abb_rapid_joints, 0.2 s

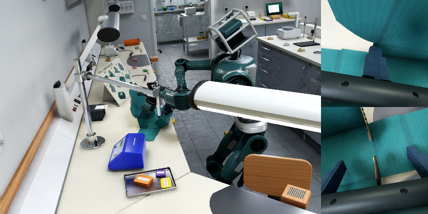R joints 87 25 -108 118 36 -90 112, 478 -82 910, 70 -13 -70, -19 -98 -1, 110. L joints 91 30 -97 95 58 -64 62, 591 81 960, 58 -11 -81, -20 -98 -2, 0. Torso joints 383. Base. Camera 300 1735 1715, 9 -92 -39, -99 -6 -8
T_ROB_R: MoveAbsJ [87.5,25.2,-107.8,117.9,35.7,-89.6,112.1], vmax, fine, tool0;
T_ROB_R: g_MoveTo 109.7;
T_ROB_L: MoveAbsJ [91.2,29.6,-97.4,94.8,58.2,-64.3,62.5], vmax, fine, tool0;
T_ROB_L: g_MoveTo 0.0;
Set_torso [383.0];
Set_base [0.0,0.0,0.0];

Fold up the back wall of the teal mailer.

T_ROB_R: MoveAbsJ [87.3,25.8,-108.4,117.8,34.6,-88.3,111.3], vmax, fine, tool0;
T_ROB_R: g_MoveTo 69.7;
T_ROB_L: MoveAbsJ [89.8,29.0,-98.2,93.1,58.8,-63.5,61.7], vmax, fine, tool0;
Set_torso [382.0];
